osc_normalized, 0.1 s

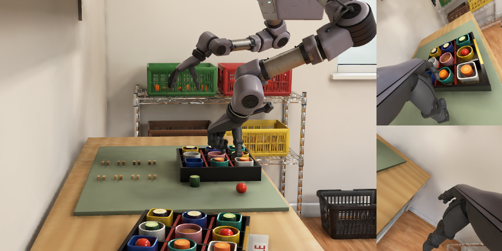R 340 -379 190, 0 0 -100, 100 0 0, 96, tips 15 -12 123, 26 105 124, 5 106 125, -16 106 122, -40 102 103. L 271 411 93, 0 0 -100, -50 87 0, 29, tips 15 -16 108, 24 -77 110, 5 -44 74, -11 -40 66, -27 -37 59. Base. Camera 490 1859 478, -7 -98 -20, -100 7 0

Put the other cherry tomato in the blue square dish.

[0.000, 0.000, 0.000, 0.000, 0.000, 0.000, -1.00, 0.000, 0.000, 0.000, 0.000, 0.000, 0.000, 0.000, 0.000, 0.000, 0.000, 0.000, 0.000, 0.000, 0.000, 0.000, -0.036, 0.128, -0.007, 0.000, 0.000, 0.000, 0.38, 0.000, 0.000, 0.000, 0.000, 0.000, 0.000, 0.000, 0.000, 0.000, 0.000, 0.000, 0.000, 0.000, 0.000, 0.000, 0.000, 0.000, 0.000]
